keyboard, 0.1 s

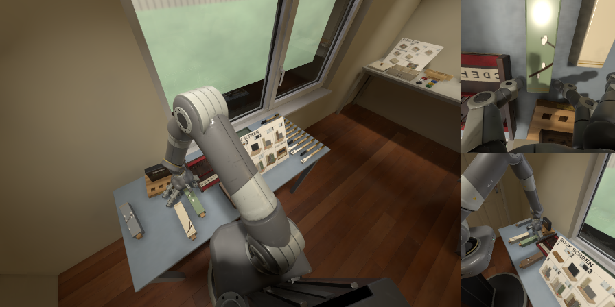R -251 830 401, 0 100 0, -81 0 -58, 57, tips 0 -42 176, 30 125 157, 0 39 178, -30 125 157. Base. Camera 872, 0 78 63, 100 0 0

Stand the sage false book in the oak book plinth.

> f1
